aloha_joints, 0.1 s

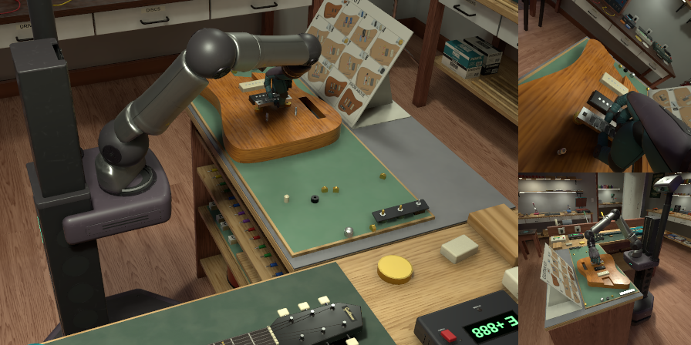R joints 43 40 64 92 1 61 -78, 498 114 926, -3 0 -100, 0 100 0, 8, tips 18 32 106, 18 63 108, 6 45 62, -10 43 56, -22 42 51. Torso joints 558. Base. Camera -184 -1321 1831, 33 74 -58, 92 -39 2
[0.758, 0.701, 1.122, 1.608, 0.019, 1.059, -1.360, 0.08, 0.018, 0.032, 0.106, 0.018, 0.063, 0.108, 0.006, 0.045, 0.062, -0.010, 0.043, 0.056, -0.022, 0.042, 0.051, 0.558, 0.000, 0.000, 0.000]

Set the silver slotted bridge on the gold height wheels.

[0.758, 0.704, 1.120, 1.613, 0.018, 1.053, -1.362, 0.00, 0.019, 0.040, 0.103, 0.020, 0.054, 0.103, 0.006, 0.045, 0.062, -0.010, 0.043, 0.056, -0.022, 0.042, 0.051, 0.558, 0.000, 0.000, 0.000]
